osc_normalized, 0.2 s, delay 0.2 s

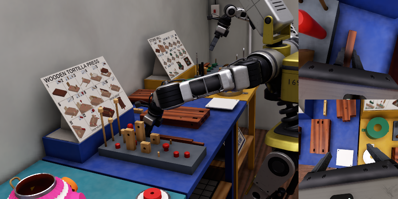R 498 -246 325, 41 24 -88, 50 -86 -1, 110. L 493 326 21, 41 11 -91, 26 -96 0, 22. Base. Camera -461 1233 643, 67 -67 -33, -72 -69 -9

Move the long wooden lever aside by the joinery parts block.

[0.000, 0.000, 0.000, 0.000, 0.000, 0.000, -1.00, 0.000, 0.000, 0.130, 0.000, 0.000, 0.000, 1.00, 0.000, 0.000, 0.000]
